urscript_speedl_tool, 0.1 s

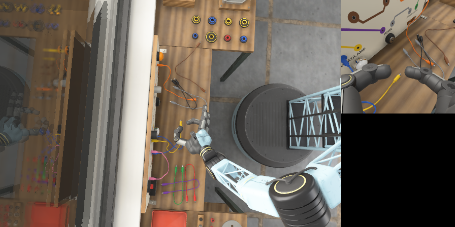R 70 1335 65, -46 60 65, 82 1 57, 24, tips 0 -25 158, 30 124 157, 0 22 160, -30 124 157. Base. Camera 1467, 1 100 9, 100 -1 0

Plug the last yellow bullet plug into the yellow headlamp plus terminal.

speedl(in_tool([-0.020, 0.013, 0.084, -0.68, -0.07, 0.21]), a=5)
rq_move(215)
set_thumb([0.000, 0.000, 0.000])
set_index([0.000, 0.000, 0.000])
set_middle([0.000, 0.000, 0.000])
set_ring([0.000, 0.000, 0.000])
set_base([0.000, 0.000, 0.00])
